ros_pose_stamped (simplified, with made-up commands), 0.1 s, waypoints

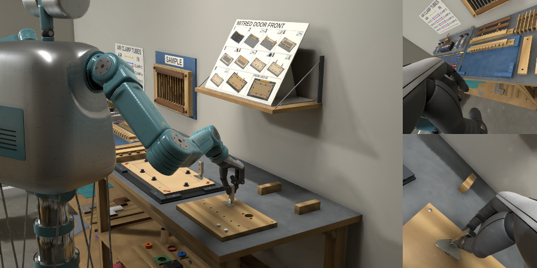R 339 -468 48, 0 0 -100, 87 -49 0, 0, tips 15 36 124, 17 57 126, 6 44 71. L 382 382 316, 0 0 -100, -94 -34 0, 21, tips 16 -22 106, 17 -72 108, 7 -44 74. Base. Camera -1090 -1182 656, 84 49 -25, 50 -87 0
right_pose: {position: {x: 0.3392, y: -0.4685, z: 0.0477}, orientation: {x: 0.864, y: 0.504, z: -0.001, w: 0.001}}
right_gripper: {position: 0.0000}
right_thumb: {thumb_x: 0.0146, thumb_y: 0.0360, thumb_z: 0.1240}
right_index: {index_x: 0.0167, index_y: 0.0567, index_z: 0.1256}
right_middle: {middle_x: 0.0063, middle_y: 0.0440, middle_z: 0.0711}
left_pose: {position: {x: 0.3817, y: 0.3817, z: 0.3159}, orientation: {x: -0.820, y: 0.572, z: 0.001, w: 0.001}}
left_gripper: {position: 0.0207}
left_thumb: {thumb_x: 0.0164, thumb_y: -0.0222, thumb_z: 0.1062}
left_index: {index_x: 0.0166, index_y: -0.0719, index_z: 0.1076}
left_middle: {middle_x: 0.0066, middle_y: -0.0437, middle_z: 0.0740}
base: {forward: 0.0000, left: 0.0000, turn_left: 0.000}

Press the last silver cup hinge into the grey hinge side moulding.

right_pose: {position: {x: 0.3388, y: -0.4688, z: 0.0621}, orientation: {x: 0.862, y: 0.507, z: -0.002, w: 0.002}}
right_gripper: {position: 0.0004}
right_thumb: {thumb_x: 0.0202, thumb_y: 0.0740, thumb_z: 0.1032}
right_index: {index_x: 0.0242, index_y: 0.0184, index_z: 0.1020}
right_middle: {middle_x: 0.0063, middle_y: 0.0441, middle_z: 0.0672}
left_pose: {position: {x: 0.3816, y: 0.3818, z: 0.3163}, orientation: {x: -0.823, y: 0.569, z: 0.001, w: 0.000}}
left_gripper: {position: 0.0208}
left_thumb: {thumb_x: 0.0165, thumb_y: -0.0213, thumb_z: 0.1071}
left_index: {index_x: 0.0165, index_y: -0.0720, index_z: 0.1075}
left_middle: {middle_x: 0.0066, middle_y: -0.0437, middle_z: 0.0731}
